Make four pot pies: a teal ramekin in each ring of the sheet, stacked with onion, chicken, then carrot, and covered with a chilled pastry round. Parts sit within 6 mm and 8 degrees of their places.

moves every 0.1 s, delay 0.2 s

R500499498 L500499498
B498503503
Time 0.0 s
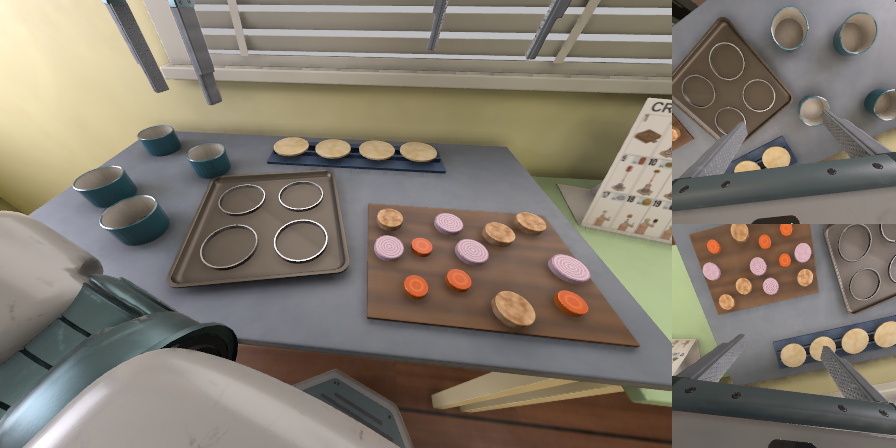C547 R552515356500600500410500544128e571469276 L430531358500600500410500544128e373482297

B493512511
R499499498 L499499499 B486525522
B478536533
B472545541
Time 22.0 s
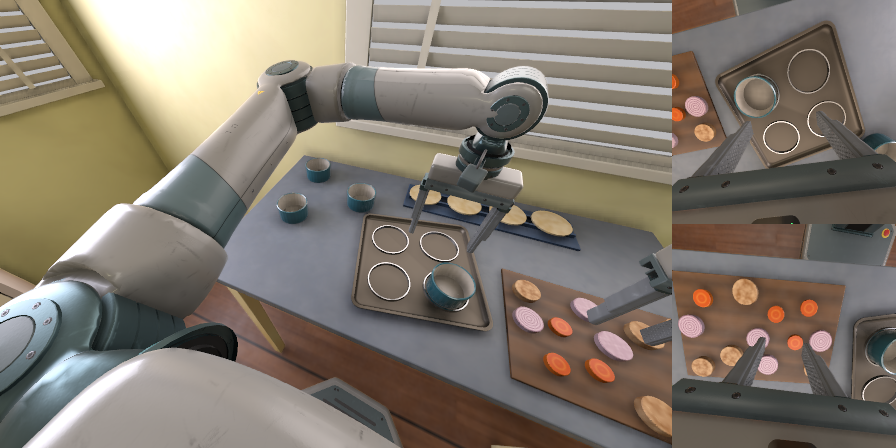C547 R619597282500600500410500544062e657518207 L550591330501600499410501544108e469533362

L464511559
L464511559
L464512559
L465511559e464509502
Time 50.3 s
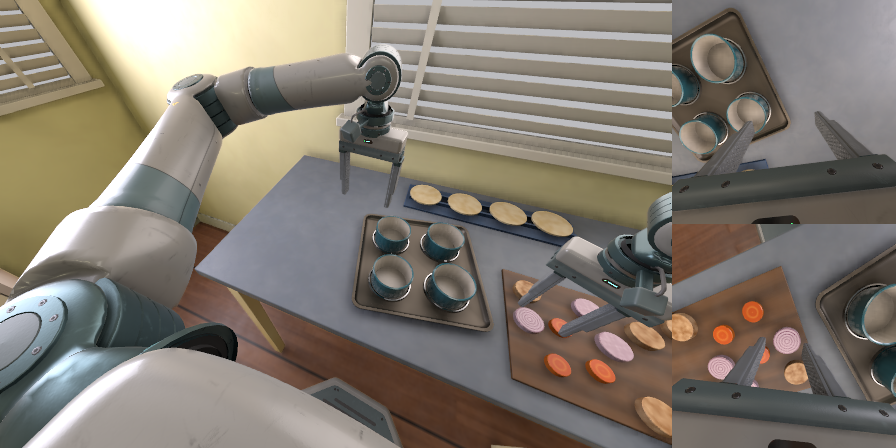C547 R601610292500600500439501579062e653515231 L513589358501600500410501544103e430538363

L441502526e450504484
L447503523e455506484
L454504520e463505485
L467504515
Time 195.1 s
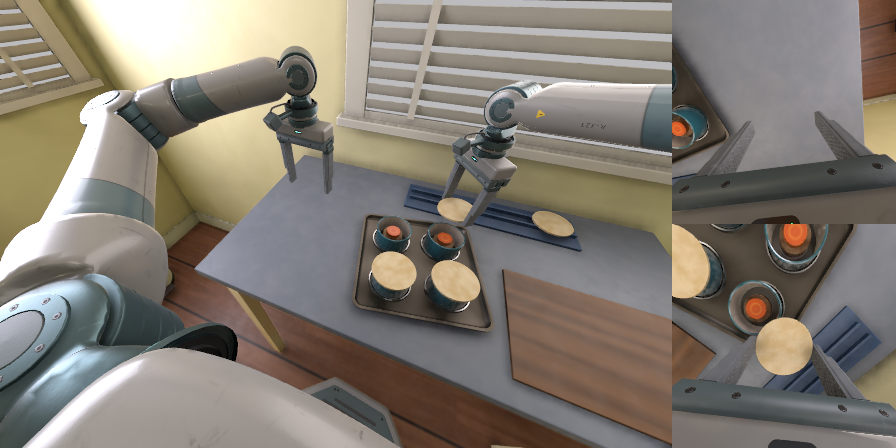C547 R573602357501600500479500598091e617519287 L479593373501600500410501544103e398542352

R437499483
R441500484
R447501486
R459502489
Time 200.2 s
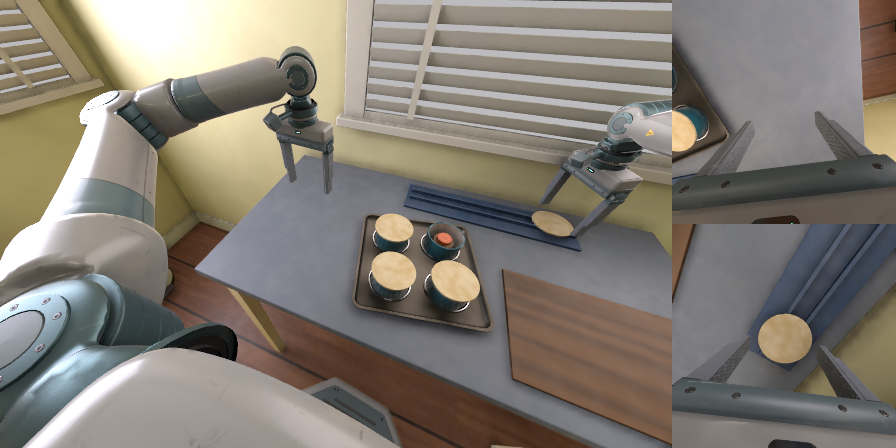C547 R654609361512599500494500600113e634533276 L479593373501600500410500544103e398542352

R499520500
R499516499
R500509499
R499505498
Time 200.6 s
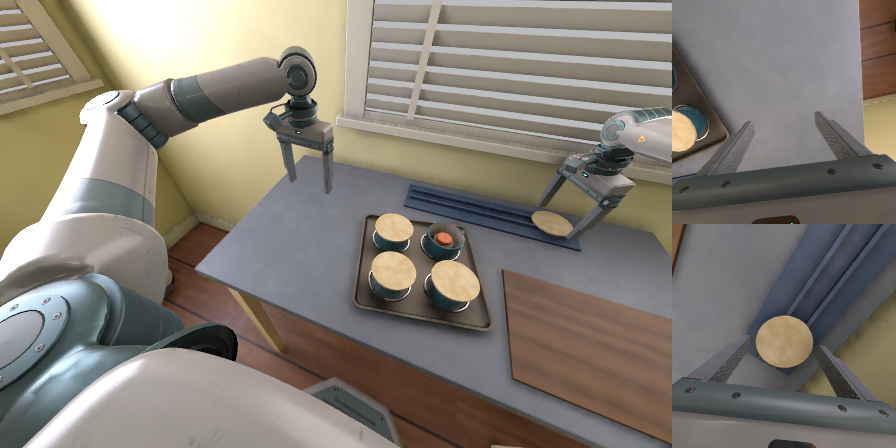C547 R654615361512599500494500600113e633535277 L479593373500600500410500544103e398542352

hold
hold
R500500499
R500500499501500500477
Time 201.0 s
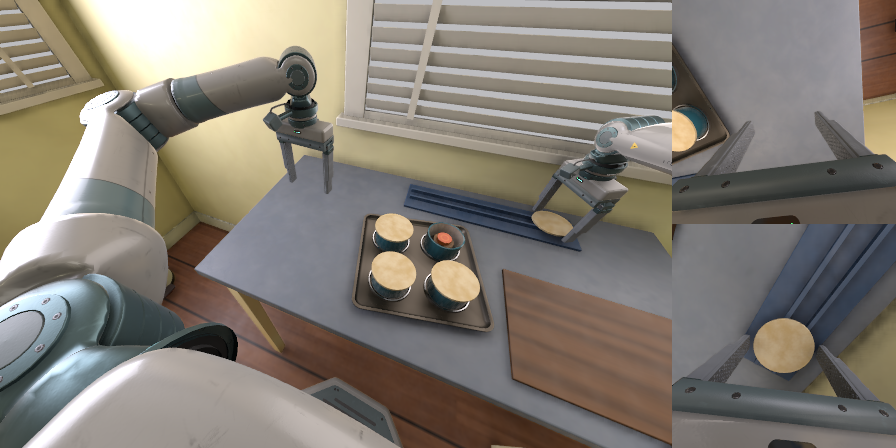C547 R654617361512599501494500600113e633536277 L479593373501600500410500544103e398542352

hold
hold
hold
hold
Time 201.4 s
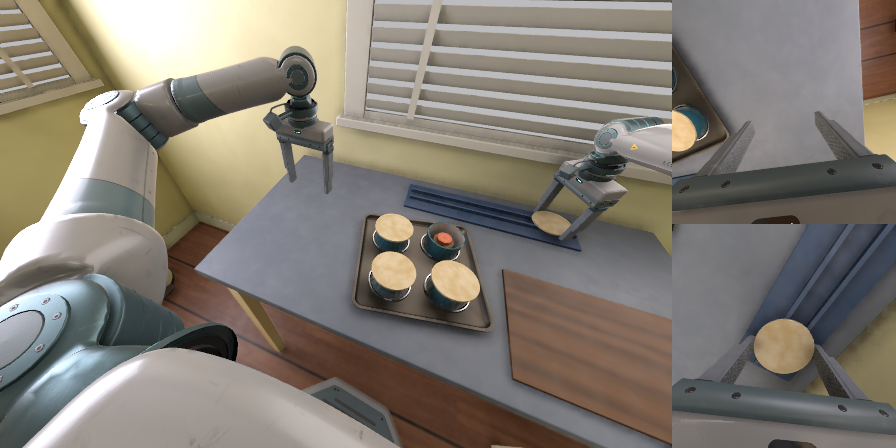C547 R654617361512599501494500600094e633536276 L479593373501600500410500544103e398542352

hold
R499493498
R499483498
R491472496
R477465494
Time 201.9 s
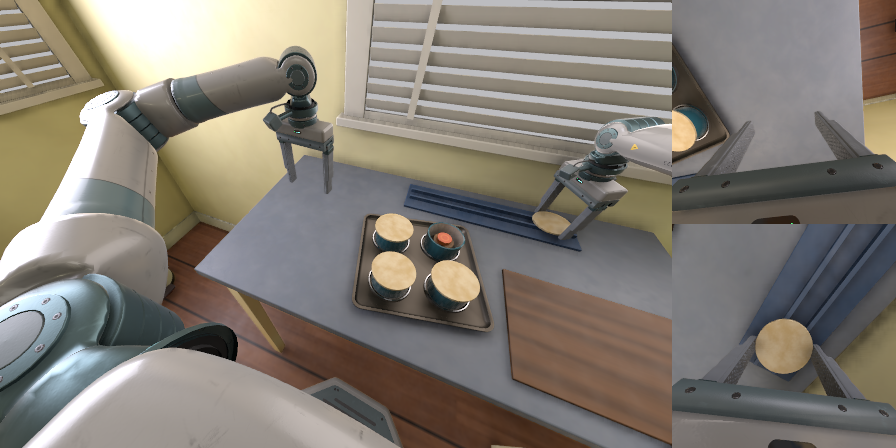C547 R654616361512599501494500600091e634535276 L479593373500600500410500544103e398542352

R461468490
R448477488
R439487486
R436493485
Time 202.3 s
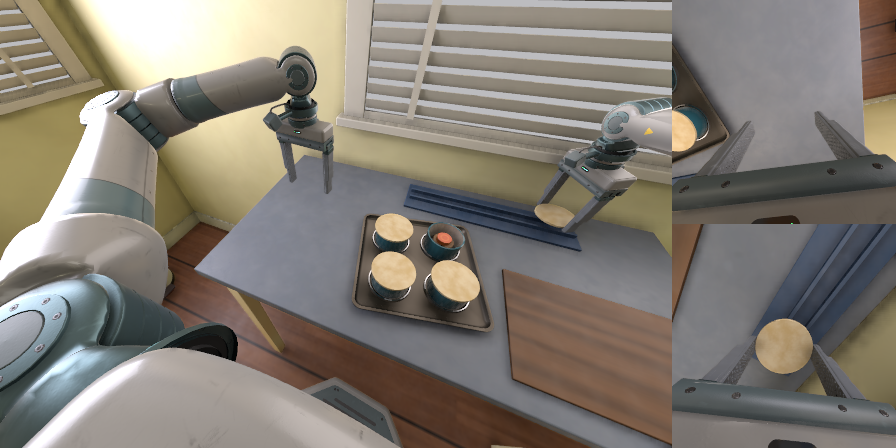C547 R648607360512599502494499600091e635528273 L479593373500600500410500544103e398542352

R435496484e494485503
R434497484499500501500
R434497485
R434497485
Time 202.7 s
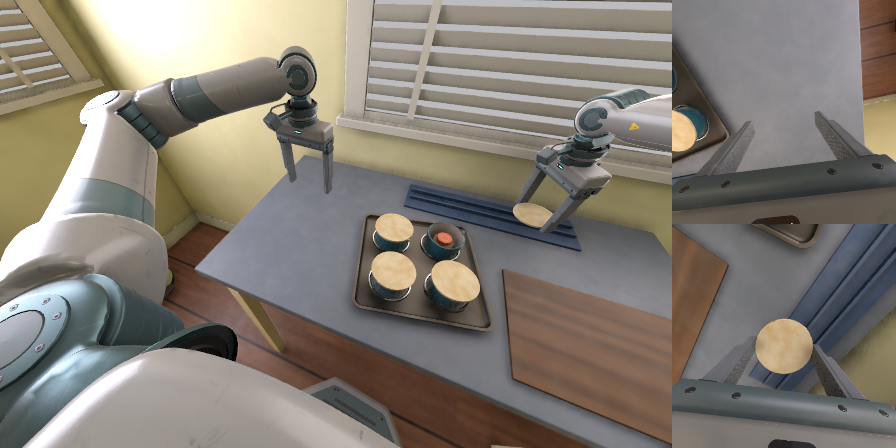C547 R624603354513599502494499600091e634520271 L479593373500600500410500544103e398542352

R434497485
R434497485
R434497485e480490517
R434498485e477490519
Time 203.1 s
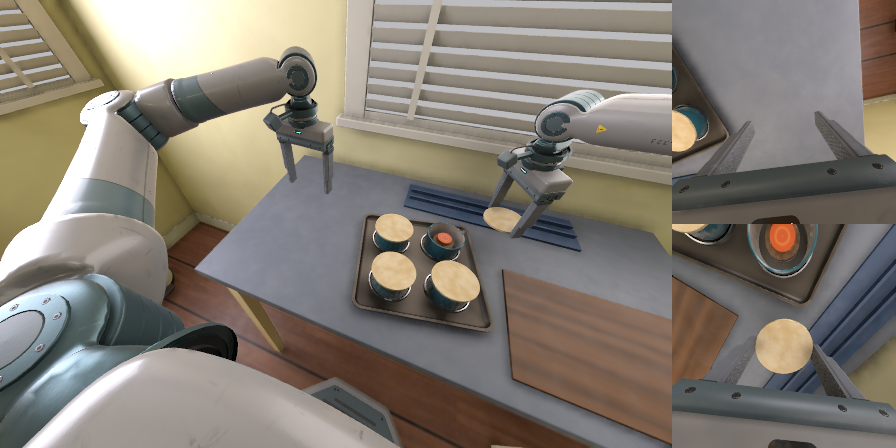C547 R601603349513599501494500600091e630517274 L479593373500600500410500544103e398542352

R438498485e476490519
R445499487
R457501489
R470504492
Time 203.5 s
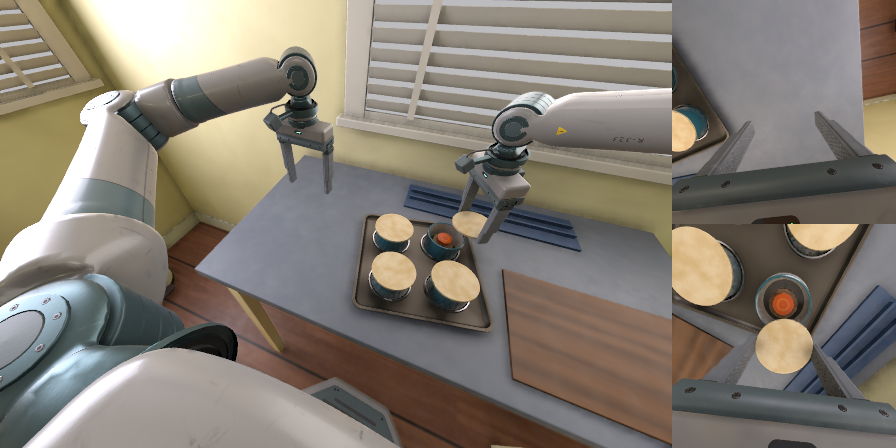C547 R579602344513599501494500600091e622512280 L479593373501600500410501544103e398542352

R483504494
hold
R498500498
hold
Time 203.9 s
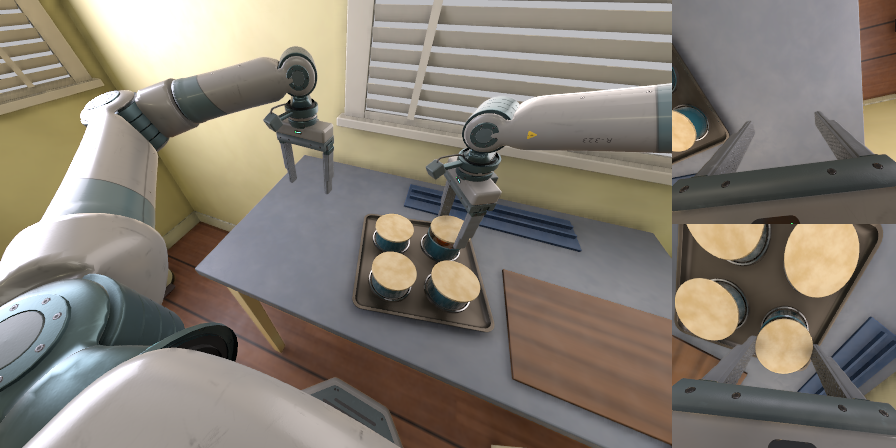C547 R569604342512599501494500600091e619512283 L479593373501600500410501544103e398542352

hold
R500504499
R500509499
R500510499
R500506499
